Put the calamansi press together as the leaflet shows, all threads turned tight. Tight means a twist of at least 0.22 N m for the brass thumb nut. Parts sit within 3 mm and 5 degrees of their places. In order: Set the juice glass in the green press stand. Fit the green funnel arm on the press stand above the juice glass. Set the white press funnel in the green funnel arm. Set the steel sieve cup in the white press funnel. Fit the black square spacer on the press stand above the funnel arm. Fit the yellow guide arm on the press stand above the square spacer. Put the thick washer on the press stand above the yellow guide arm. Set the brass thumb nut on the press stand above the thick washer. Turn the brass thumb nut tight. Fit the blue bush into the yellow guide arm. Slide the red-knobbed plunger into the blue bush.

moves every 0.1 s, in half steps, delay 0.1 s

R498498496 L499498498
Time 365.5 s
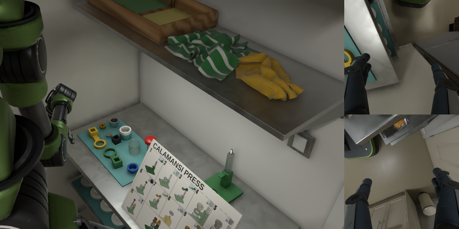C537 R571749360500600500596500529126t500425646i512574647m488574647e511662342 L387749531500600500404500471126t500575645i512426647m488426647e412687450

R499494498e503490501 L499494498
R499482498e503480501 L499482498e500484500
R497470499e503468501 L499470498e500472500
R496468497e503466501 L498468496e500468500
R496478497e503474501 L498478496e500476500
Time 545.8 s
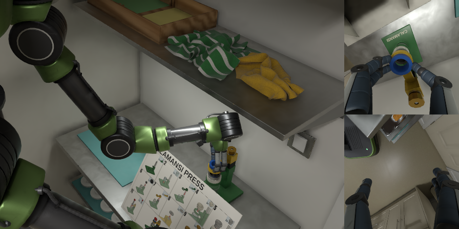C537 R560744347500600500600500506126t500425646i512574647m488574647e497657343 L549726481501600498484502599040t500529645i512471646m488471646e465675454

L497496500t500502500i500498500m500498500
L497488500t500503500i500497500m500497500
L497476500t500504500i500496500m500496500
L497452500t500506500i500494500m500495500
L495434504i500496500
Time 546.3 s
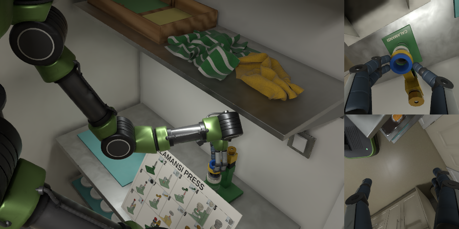C537 R561744347500600500600500506126t500425646i512574647m488574647e497658343 L549724481501600498484502599049t500533645i512467647m488467647e465675454

L487432516502500496500i500497500m500497500
L478448532502500490500
L464478557503500485500
L451502578503500479500
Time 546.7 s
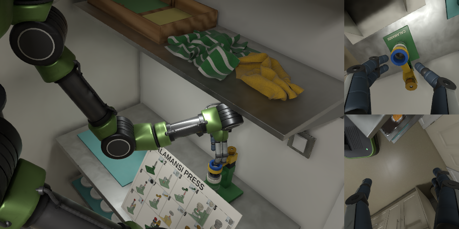C537 R561744347500600500600500506126t500425646i512574647m488574647e497658343 L548715483503600499484501599056t500537645i512464646m488464647e464675454

L437522599505500475500
L423530607505500472500t500503500i500497500m500497500
L409532606507500471500
L397532598507500471500t500502500
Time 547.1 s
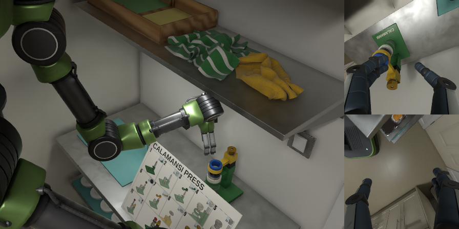C537 R560744347500600500600500506126t500425646i512574647m488574647e497658343 L537718500517598501484501599058t500539645i512463646m488463647e447682456

L384532583507498471500
L377530571505498472500
L370528561505498472500
L366528556505500475500
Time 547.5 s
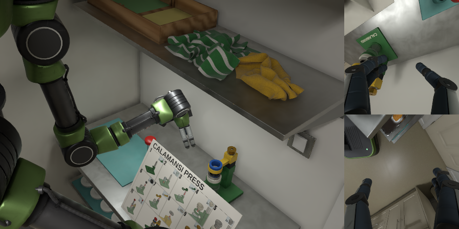C537 R560744347500600500600500506126t500425646i512574647m488574647e497657343 L522722512531595504484501599061t500540645i512461646m488462647e431685453

L368530555506500476500
L373530558506500479500
L389530558504500483500
L405526555502498487500
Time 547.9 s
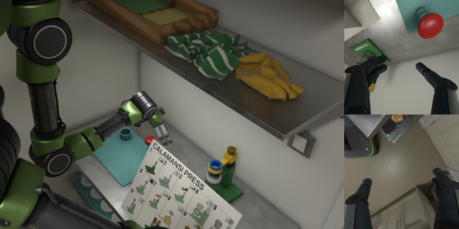C537 R560744347500600500600500506126t500425646i512574647m488574647e497657343 L498728522545589507485500599061t500540645i512461646m488461647e415684439

L431520543503498492500
L454514532
L474508519
hold
